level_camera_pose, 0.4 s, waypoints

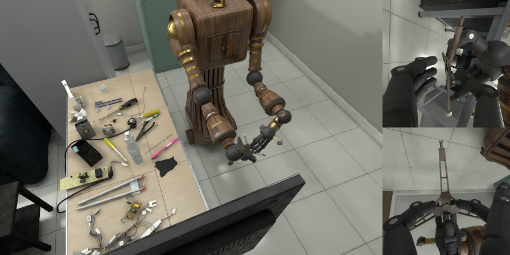R 269 1090 683, 48 74 48, -63 -9 77, 33, tips 0 -27 129, 23 93 137, 0 24 131, -23 90 138. L 294 1070 700, -69 56 -46, -46 -83 -31, 34, tips 0 27 145, 23 -25 146, 0 -25 146, -23 -25 146. Camera 1731, -3 78 62, 100 4 0
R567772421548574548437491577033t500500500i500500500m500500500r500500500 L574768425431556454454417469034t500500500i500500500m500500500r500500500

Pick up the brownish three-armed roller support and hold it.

R567772421548574548437491577019t500502499i500502499m500497499 L572769424431556455453417469019t500491498i500504499m500504499r500504499
